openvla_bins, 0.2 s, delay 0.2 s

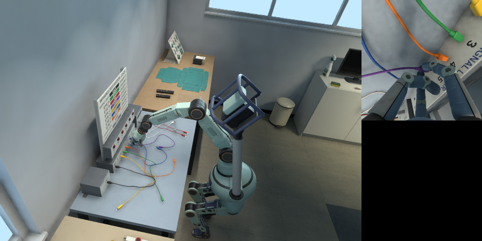R -337 167 1693, -48 63 61, -84 -52 -13, 18, tips 0 27 106, 11 3 144, -12 4 145. Base. Camera 1236, 10 -79 -61

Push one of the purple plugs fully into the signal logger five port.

126 127 128 128 128 128 5 128 128 128 128 128 128 128 128 128 128 128 128
